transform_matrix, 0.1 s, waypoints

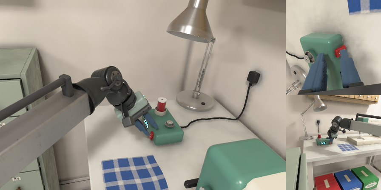R 1015 -96 920, 44 -43 -79, -56 56 -62, 26. Camera 506 -312 1336, 79 39 -48, 48 -88 8
matrix: -0.705 -0.558 0.437 1.015 -0.709 0.555 -0.435 -0.096 0.000 -0.617 -0.787 0.920; gripper: 0.026

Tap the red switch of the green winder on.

matrix: -0.707 -0.559 0.435 1.010 -0.708 0.559 -0.433 -0.090 -0.001 -0.613 -0.790 0.930; gripper: 0.058
